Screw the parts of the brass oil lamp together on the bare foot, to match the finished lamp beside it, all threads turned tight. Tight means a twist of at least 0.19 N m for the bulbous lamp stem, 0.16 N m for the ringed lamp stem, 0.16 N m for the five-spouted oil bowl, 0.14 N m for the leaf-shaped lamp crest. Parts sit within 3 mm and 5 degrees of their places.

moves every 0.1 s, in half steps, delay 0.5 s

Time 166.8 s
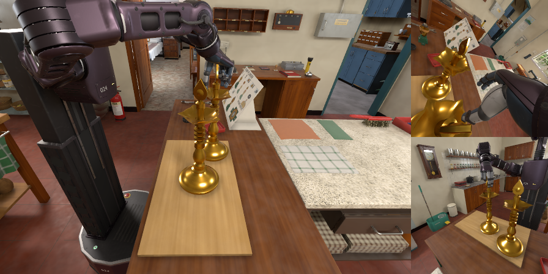C533 R512548395499600500573501568062t517503605i520577605m505578605r492534555l482533550e442510342

R494498533t504498500
R500498524t505500501
R501496504t505502501
R497490478
R491484460t503504501
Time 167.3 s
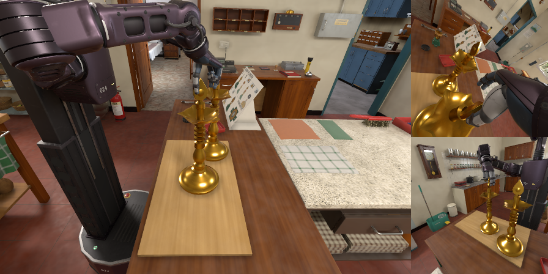C533 R503548394499600500567501574064t508501604i520577605m505578605r492534555l482533550e437511337

R489482454t500502500
R491486467t499501500
R495492486t498500500
hold
Rt499500500
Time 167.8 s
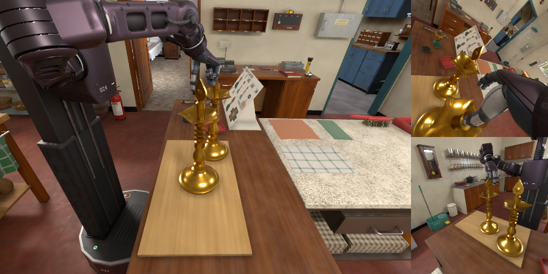C533 R503548397499600500567501574066t514499604i520577605m505578605r492534555l482533550e437510338

hold
R498500501t500505500i499494500m500494500
R498500501500498500500t500511500i499488500m500488500
Rt500511500i500489500m500488500
R500500503500498500500t500510500i500489500m500488500
